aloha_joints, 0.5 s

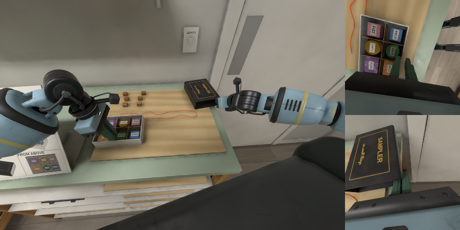R joints 83 72 -83 109 -151 44 68, 572 -411 928, 77 -5 -64, -7 -100 0, 2. L joints 88 30 -63 102 -97 99 -37, 468 100 993, -5 -21 -98, -97 24 0, 14. Torso joints 462. Base. Head -18 47. Camera 154 -24 1379, 65 -21 -73, -31 -95 0
[1.542, 0.531, -1.102, 1.787, -1.700, 1.727, -0.640, 0.13, 1.449, 1.259, -1.452, 1.902, -2.639, 0.775, 1.179, 0.02, 0.462, 0.000, 0.000, 0.000, -0.310, 0.825]

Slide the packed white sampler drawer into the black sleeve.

[1.485, 0.541, -1.137, 1.779, -1.762, 1.671, -0.655, 0.13, 1.449, 1.260, -1.452, 1.903, -2.639, 0.775, 1.179, 0.00, 0.462, 0.000, 0.000, 0.000, -0.313, 0.825]
